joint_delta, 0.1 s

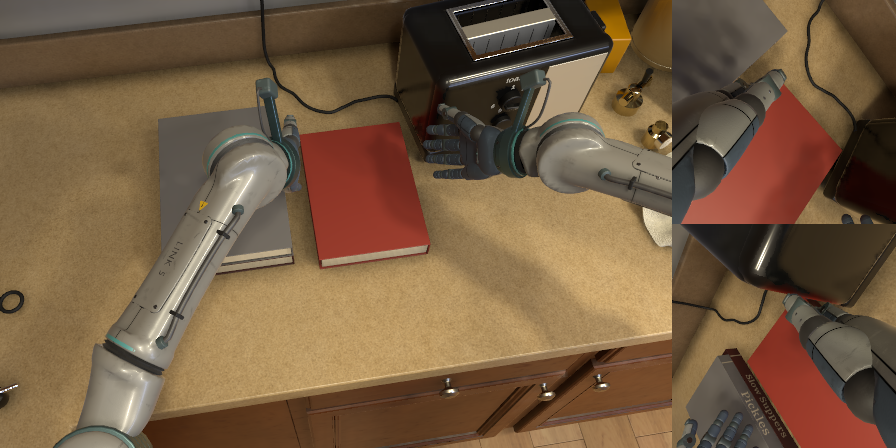R joints 133 24 52 92 -35 -24 126, 622 97 179, 16 98 -14, 60 -21 -77, 26, tips 55 104 74, 26 140 92, 4 149 97, -17 141 93, -40 120 81. L joints 117 65 79 96 -56 -69 136, 629 196 168, 34 -87 -37, -48 -50 72, 26, tips 56 -104 75, 26 -140 92, 4 -150 97, -18 -141 93, -40 -120 81. Torso joints 733. Camera 103 234 888, 48 -3 -87, -7 -100 0

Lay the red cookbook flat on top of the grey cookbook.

R496499492501503518510499t500501500i500500500m501500500r500500500l500500499 L496505498502500516507499t500500500i500500500m500501501r500500500l500500499
